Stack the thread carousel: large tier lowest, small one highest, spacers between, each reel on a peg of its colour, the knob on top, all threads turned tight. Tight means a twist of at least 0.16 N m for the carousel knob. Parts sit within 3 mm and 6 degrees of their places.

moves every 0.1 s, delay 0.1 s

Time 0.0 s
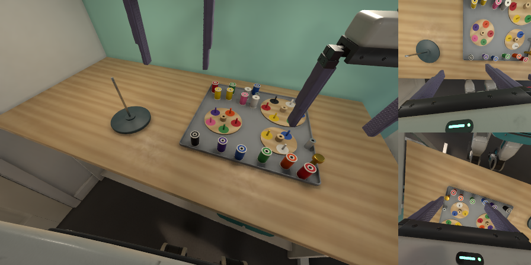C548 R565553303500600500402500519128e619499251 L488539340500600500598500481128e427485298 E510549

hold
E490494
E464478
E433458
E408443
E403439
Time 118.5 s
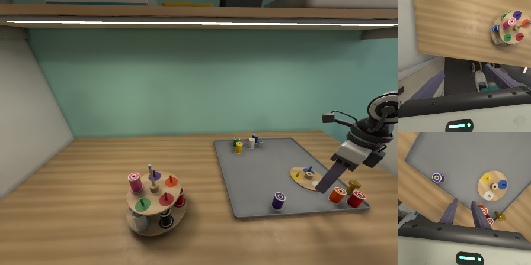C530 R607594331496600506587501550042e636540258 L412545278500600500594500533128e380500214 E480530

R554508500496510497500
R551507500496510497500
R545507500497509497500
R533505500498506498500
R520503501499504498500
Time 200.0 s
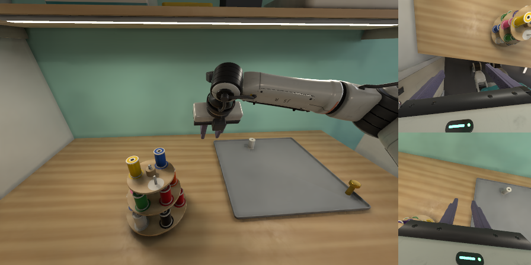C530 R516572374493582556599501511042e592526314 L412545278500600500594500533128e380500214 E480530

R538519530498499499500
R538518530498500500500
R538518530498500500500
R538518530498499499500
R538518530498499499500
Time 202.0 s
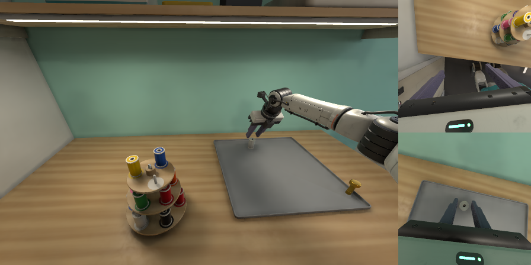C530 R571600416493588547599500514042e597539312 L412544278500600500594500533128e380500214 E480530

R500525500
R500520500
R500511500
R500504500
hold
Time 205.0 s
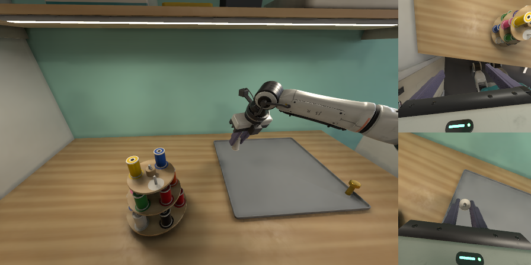C530 R537585380486588545595500530030e607534306 L412545278500600500594500533128e380500214 E480530

R465483463499496500500
R466484463499495500500
R466484463499495500500
R466484464499495500500e486486507
R466484464500495500500
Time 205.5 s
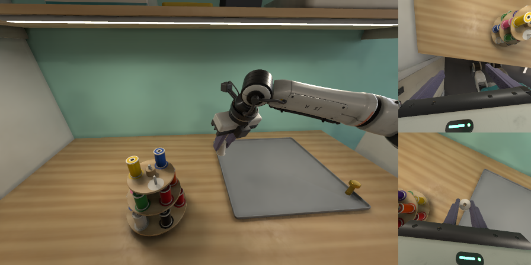C530 R518576360482588544592500538030e601528309 L412545278500600500594500533128e380500214 E480530

R466484464500495500500
R466485464499495500500
R466484464499495500500
R466484463500495500500
R467484464500496500500e470481506
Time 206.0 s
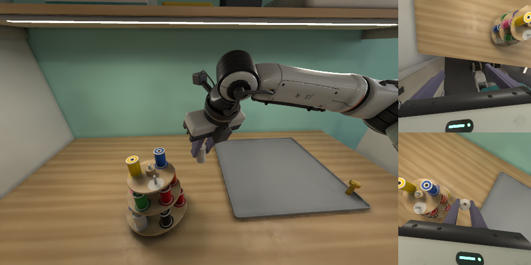C530 R498567340478588542589499547030e587520314 L412545278500600500594500533128e380500214 E480530

R467484464499496500500e469480504
R469485466499495500500e469482502
R472487470500496501500
R480490479500497501500
R488494487
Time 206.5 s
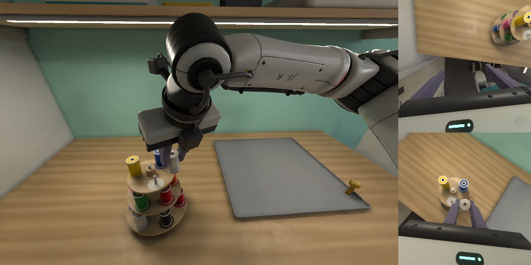C530 R483559323475588540585500553030e571511316 L412545278500600500594500533128e380500214 E480530

R494497494
hold
R500500500500499500500
hold
hold
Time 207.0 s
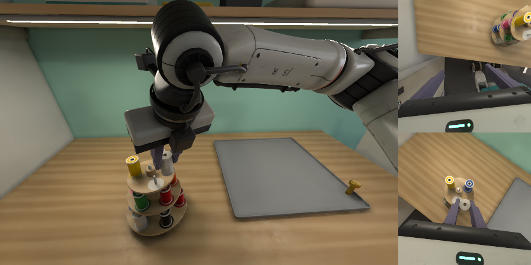C530 R481558321475588540584500554030e570510315 L412545278500600500594500533128e380500214 E480530

R494501501
R487502501
R483502500
R483502500
R488504500
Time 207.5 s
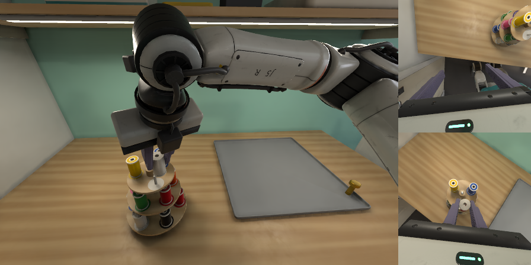C530 R475559322475588540584500554030e563510316 L412545278500600500594500533128e380500214 E480530

R493506500
R496508500
R499510500
R500515500
R500518500
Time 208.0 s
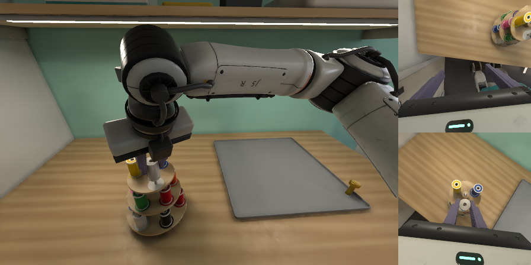C530 R473565322475588540584500554030e561512317 L412545278500600500594500533128e380500214 E480530

R500514500
R500509500500500500512
R500505500
hold
hold
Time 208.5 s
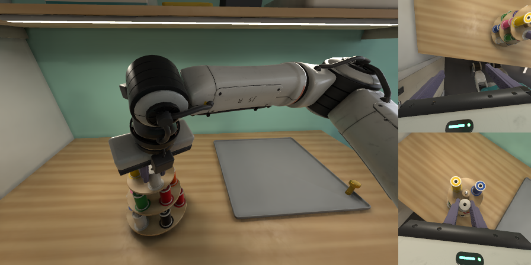C530 R472569322475588540584500554038e561514318 L412545278500600500594500533128e380500214 E480530

hold
hold
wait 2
R500493500
R501485500
R505473498
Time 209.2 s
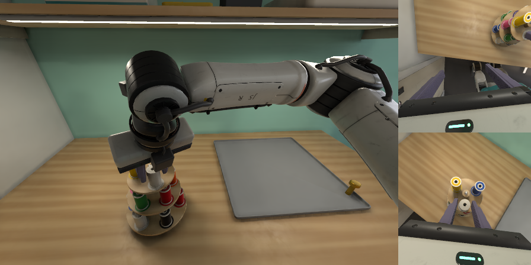C530 R473566322475588540584500554042e561513317 L412545278500600500594500533128e380500214 E480530

R511466496
R527477494
R544494494
R551506498498499498500e550508495
R552512503495497497500
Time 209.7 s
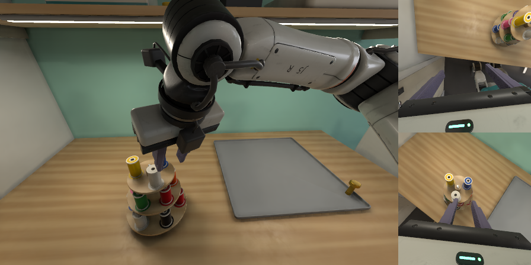C530 R490558319475589539584500554042e578511314 L412545278500600500594500533128e380500214 E480530

R552515506495496496500
R552516507495496496500
R551515508496497496500
R551514508496497496500
R551514508496497497500
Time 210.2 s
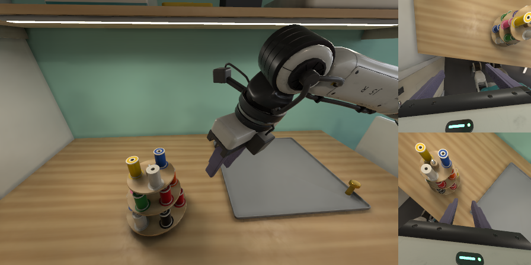C530 R519566323478593529580500560042e606524305 L412545278500600500594500533128e380500214 E480530

R551514508496497497500
R551514508496497496500
R551514508496497496500
R551514509497497496500
R551514509497497496500
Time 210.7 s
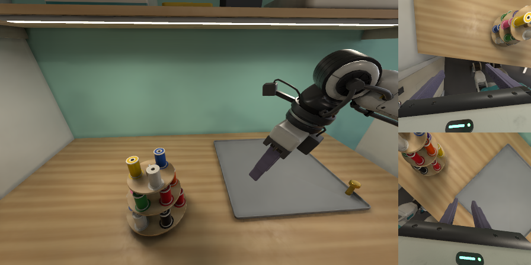C530 R547574327481596521576500565042e625535286 L412545278500600500594500533128e380500214 E480530

R551514509496497496500
R551514508497497496500
R551514508497497496500
R551513508497497496500
R551513509497497496500
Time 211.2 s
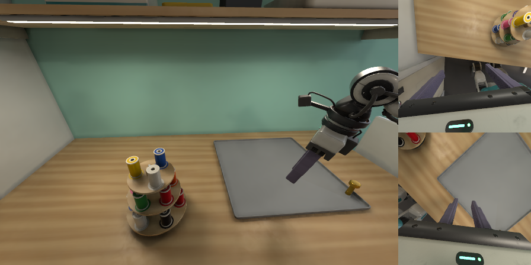C530 R576581332486598514572501570042e633540269 L412545278500600500594500533128e380500214 E480530

R552514509497497496500e505506486 Le500500500
R552514509497496496500
R551513509497496496500
R551514508497497495500
R551514509498497495500
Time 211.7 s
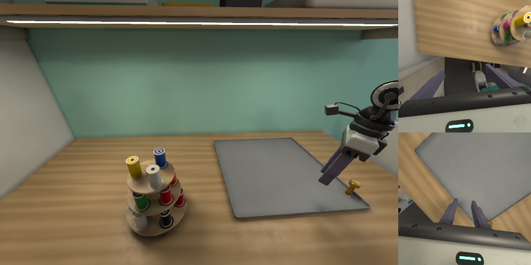C530 R605589336492599506567501574042e635542263 L412545278500600500594500533128e380500214 E480530

R551513509498497496500
R551513509497497496500
R548512509497497495500
R542511509498497496500
R531508507499498497500
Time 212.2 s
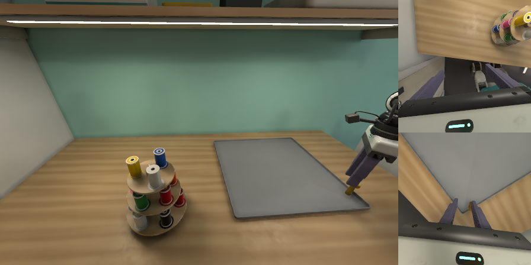C530 R632596340498600500562501578042e634541266 L412545278500600500594500533128e380500214 E480530

R519505505500499497500
R508502503
R502500501
hold
hold
R500505501
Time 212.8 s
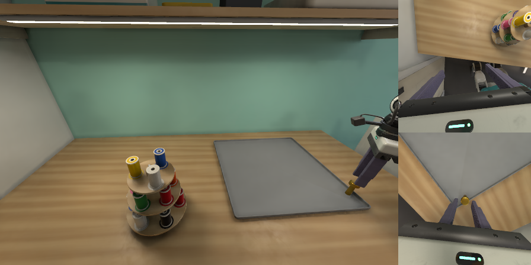C530 R637598341500600500561500579042e634541267 L412545278500600500594500533128e380500214 E480530

R500511501
R500517501
R500520501
R500516500
R500509500
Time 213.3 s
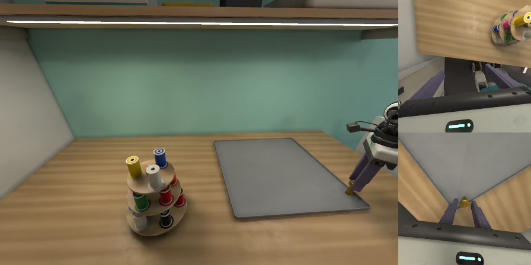C530 R637606342500600500562500579042e634541267 L412545278500600500594500533128e380500214 E480530

R500504500
hold
hold
R500500500500499500478
hold
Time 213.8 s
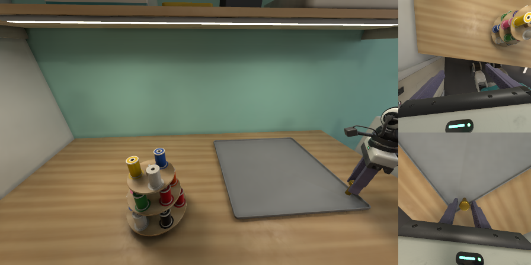C530 R637607342500600500561500579042e634541267 L412545278500600500594500533128e380500214 E480530

hold
hold
hold
hold
R500493500
R497485500
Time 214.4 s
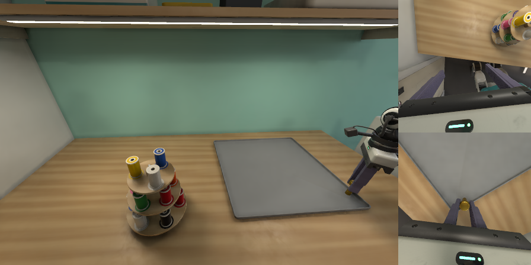C530 R637606342500600500561500579029e634541266 L412545278500600500594500533128e380500214 E480530

R484478499500498500500
R469475497500496500500e501502501
R458478496500494500500e500502503
R451483496499493500500e498500506
R447485496499492501500e497498511
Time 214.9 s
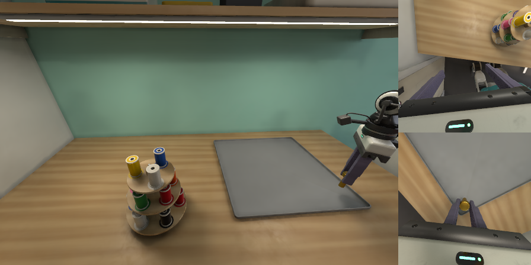C530 R620594340501600500554499584029e633540268 L412544278500600500594500533128e380500214 E480530

R447486495499492501500
R447486495500492501500
R447485496500492501500
R447485496499492501500
R447486496499492500500e486493526
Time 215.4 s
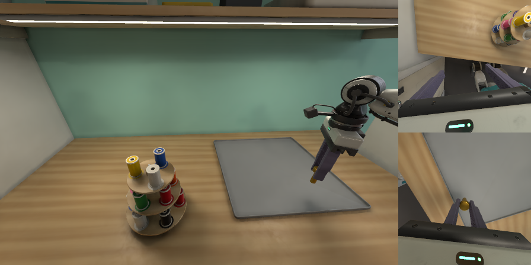C530 R590586338500600500540500592029e629539278 L412545278500600500594500533128e380500214 E480530

R447486496500492500500e484491527
R448486495500492501500e482490528
R448486495500493501500e479489529
R447485496500493501500
R447485496500492501500
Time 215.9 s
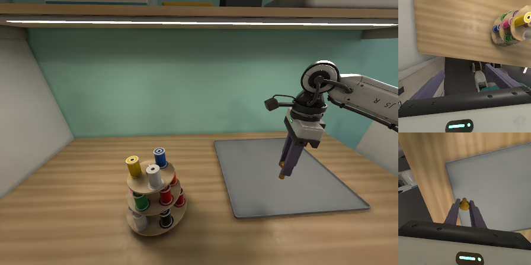C530 R561579336501600500526500596029e619533294 L412545278500600500594500533128e380500214 E480530

R448486496500492501500
R448486496500492500500
R447485496500492500500
R447485495500492501500e461480522
R448486495500492501500e460475517
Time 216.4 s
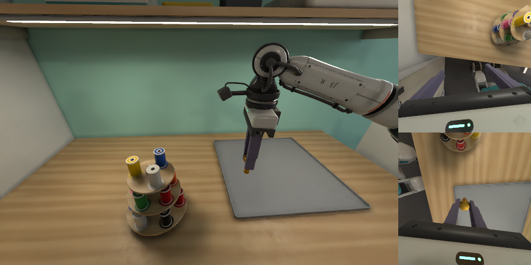C530 R531571334501600500511500599029e598525310 L412545278500600500594500533128e380500214 E480530

R448486496500493501500e458479515
R448486496500493501500e456479512
R448485496500492501500e455477507
R448486496501492501500e453481505
R447487495501491501500e451486503
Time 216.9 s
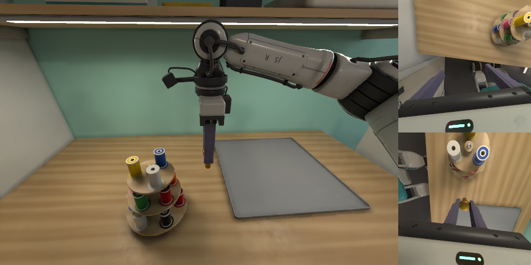C530 R502563332500600499496501600029e573513316 L412545278500600500594500533128e380500214 E480530

R448488495501491501500
R450491495500493500500
R455493494500494500500
R467496495501496501500
R480499497501498501500
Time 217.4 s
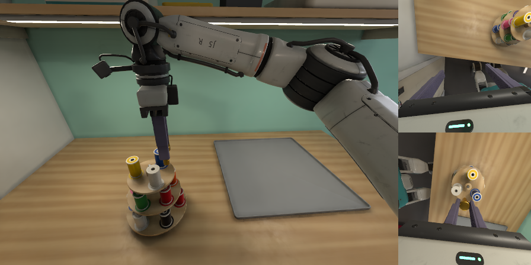C530 R477558329501600500483500599029e548510315 L412545278500600500594500533128e380500214 E480530

R491500499500499501500
hold
hold
hold
R494497501
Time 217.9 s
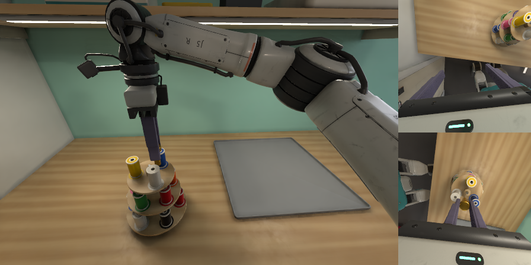C530 R474558329500600500482500598029e545510315 L412545278500600500594500533128e380500214 E480530

R487496501
R486497500
R489500500
R494504501
R498508500
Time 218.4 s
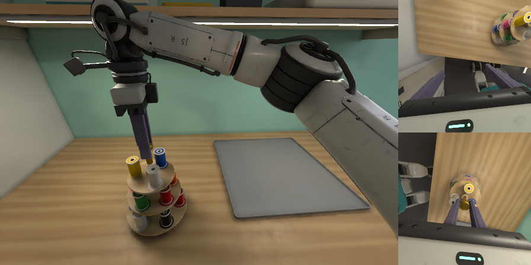C530 R468558329500600500483500598029e539510313 L412545278500600500594500533128e380500214 E480530

R500509500
R500508500
R500504500
hold
hold
R501501500500511500500
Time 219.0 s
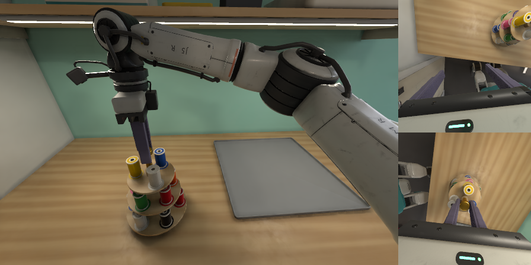C530 R468561329500600500482500598029e540511314 L412545278500600500594500533128e380500214 E480530

R501501500500523500500
R501501500500536500500
R501501500500547500500
R501501500500551500500
R501501500500551500500
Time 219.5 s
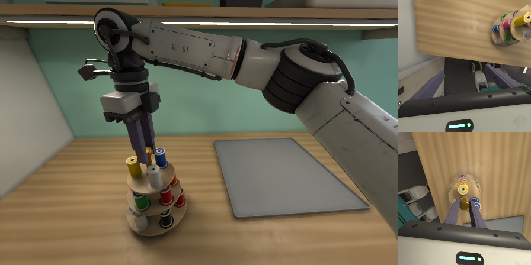C530 R468561329499600500543500590029e540509313 L412545278500600500594500533128e380500214 E480530

R501501500500552499500
R501501500500552500500e500489495
R501501500500552500500
R501501500500551500500
R500500500500551500500
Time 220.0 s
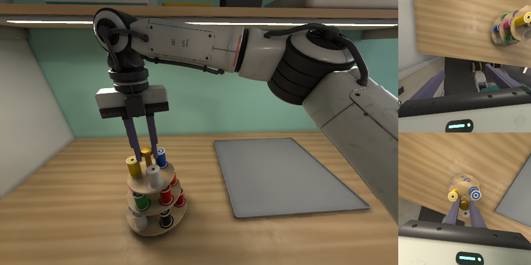C530 R468561329500600500599500513029e541504311 L412545278500600500594500533128e380500214 E480530

R500500500500551500500
R500500500500552500500
R500500500500552500500
R500500500500551500500
R500500500500549500500
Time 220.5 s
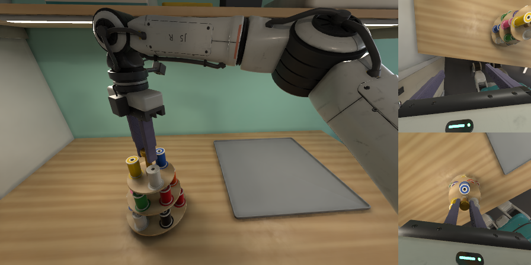C530 R468561329500600500565500424029e540500308 L412545278500600500594500533128e380500214 E480530

R500500500500540500500
R500501500500529500510
R500501500500516500500
hold
hold
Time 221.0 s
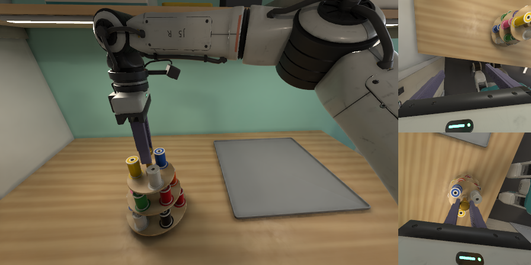C530 R468561329500600500515500401039e540498307 L412545278500600500594500533128e380500214 E480530

R500500500500500500500
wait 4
R500499500
R500498500500498500500
R500499500500489500500
R500500500500477500500
R500500500500464500500
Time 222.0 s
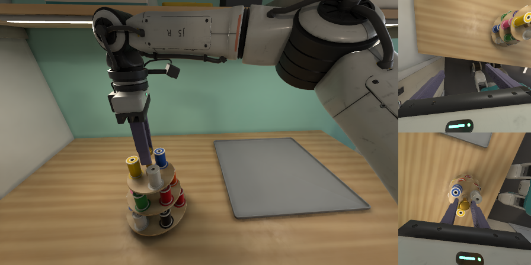C530 R468561329500600500527500404039e540499308 L412545278500600500594500533128e380500214 E480530

R500500500500454500500
R500500500500449500500
R500500500500448500500
R500500500500449500500
R500500500500449500500e500505503
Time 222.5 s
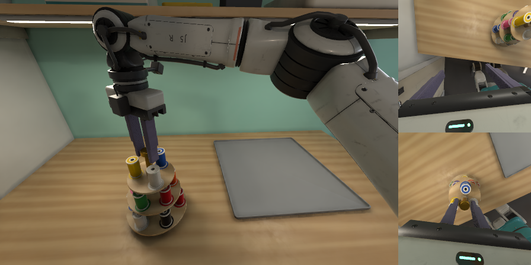C530 R468561329500600500592500462039e540504310 L412545278500600500594500533128e380500214 E480530

R500500500500448500500
R500500500500448500500
R500500500500449500500
R500500501500449500500
R500500500500448500500
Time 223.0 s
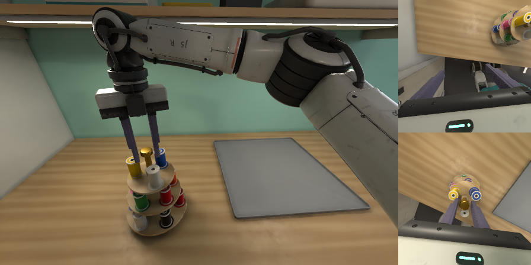C530 R468561329500600500582500557039e540508312 L412545278500600500594500533128e380500214 E480530

R500500500500448500500
R500500500500449500500
R500500500500449500500
R500501500500449500500
R500500500500448500500
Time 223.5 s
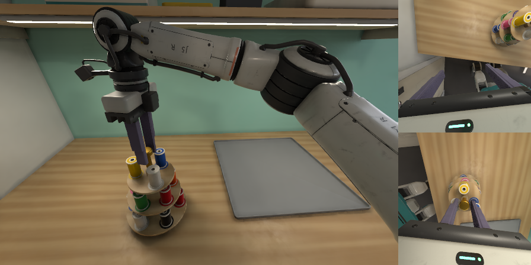C530 R468561329500600500497500600039e540512314 L412545278500600500594500533128e380500214 E480530

R500500500500448500500
R500500500500449500500
R500500500500449500500e499501500
R500500500500448499500e501494497
R500500500500448499500
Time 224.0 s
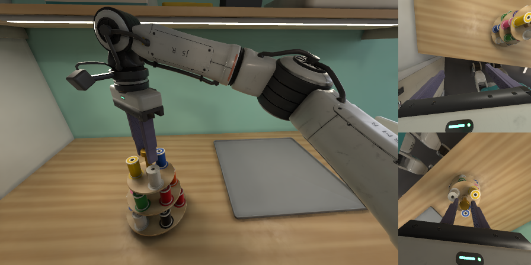C530 R468561329500600500415500552039e539512314 L412545278500600500594500533128e380500214 E480530

R500500499500449500500
R500501500500449500500
R500500500500448500500e501495498
R500500500500448500500
R500499500500450500500
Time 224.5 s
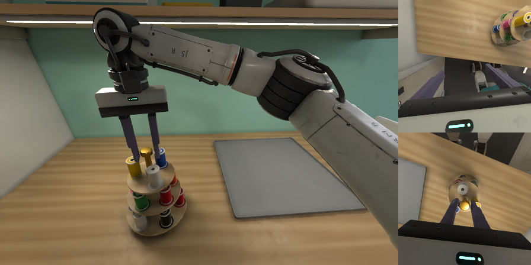C530 R468561329500600500410500457039e540512314 L412545278500600500594500533128e380500214 E480530

R500500500500460500500
R500500500500471500481
R500500500500485500500
hold
hold
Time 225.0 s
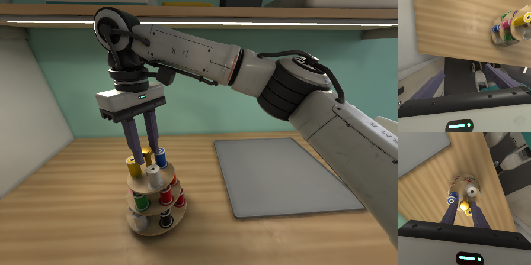C530 R468561329500600500447500415035e539514315 L412545278500600500594500533128e380500214 E480530

hold
hold
hold
R500500500500511500500e501496499
R500500500500524500500
R500500500500536500500
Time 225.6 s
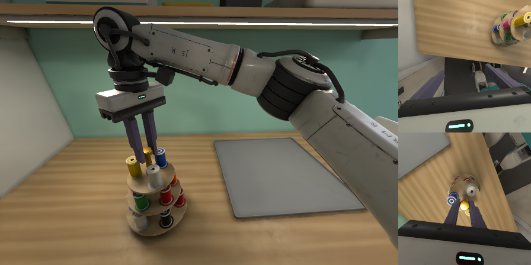C530 R468561329500600500437500423029e539513315 L412545278500600500594500533128e380500214 E480530

R500500500500546500500
R500500500500551500500
R500500500500552500500
R500500500500551500500e500492497
R500500500500551500500
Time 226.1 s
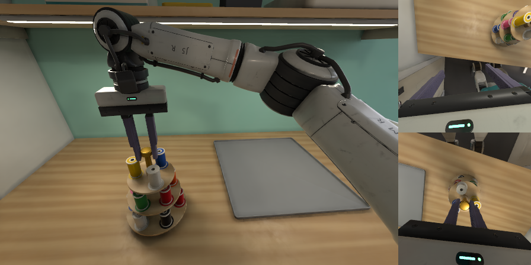C530 R468561329500600500400500502029e540510313 L412545278500600500594500533128e380500214 E480530

R500500500500552500500
R500500500500552500500
R500500500500551500500
R501500500500551500500e501491496
R501500500500551500500
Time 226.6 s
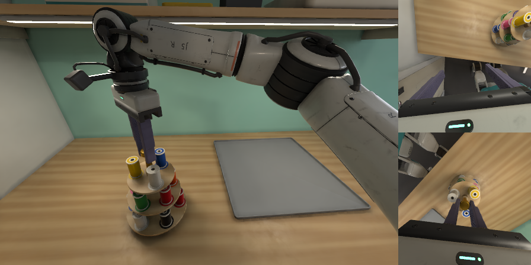C530 R468561329500600500447500585029e540506312 L412545278500600500594500533128e380500214 E480530

R501500500500551500500
R500500500500552500500
R500500500500552500500
R501500500500551500500
R501500500500551500500e500489493
